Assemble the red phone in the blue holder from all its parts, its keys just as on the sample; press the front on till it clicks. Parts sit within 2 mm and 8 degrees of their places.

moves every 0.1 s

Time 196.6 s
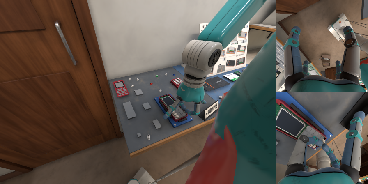C543 R545585310510599490535487407002t500493611i591500613m500508611r409500613e585483344 L396496262501600500571500571126t500573623i573500623m500427623r427500623e379460194 E455543

hold
hold
hold
R501502500
R501506500
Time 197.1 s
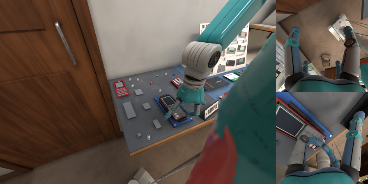C543 R545586310510599489535487407002t500493611i591500613m500508611r409500613e585484344 L396496262501600500571500571126t500573623i573500623m500427623r427500623e379460194 E455543

R501507499
R501505499
R501503499
hold
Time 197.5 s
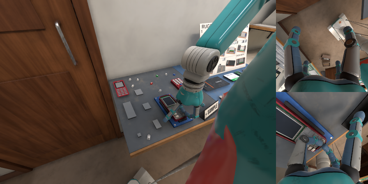C543 R545588310510599489535487407002t500493611i591500613m500508611r409500613e584486344 L396496262501600500571500571126t500573623i573500623m500427623r427500623e379460194 E455543

R499500499
R497500499
R497499501
R498499502i503500497m500499499r497500498
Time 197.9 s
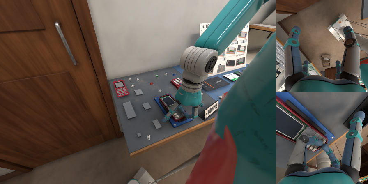C543 R544588310510599489535487407002t500493611i591500613m500508611r409500613e583487344 L396496262501600500571500571126t500573623i573500623m500427623r427500623e379460194 E455543

Rt500501500i501500499r499500499
R500499500t500499500i501500500m500501500r500500501
Rt500497500m500502500
Rm500503500
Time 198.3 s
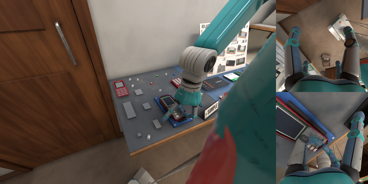C543 R544589310510599489535487407005t500491611i590500614m500510611r409500613e583487344 L396496262501600500571500571126t500573623i573500623m500427623r427500623e379460194 E455543

Rt500497500i503500498m500502500r499500499
Ri504500497r496500497
Ri504500497
Ri503500497
Rr497500497
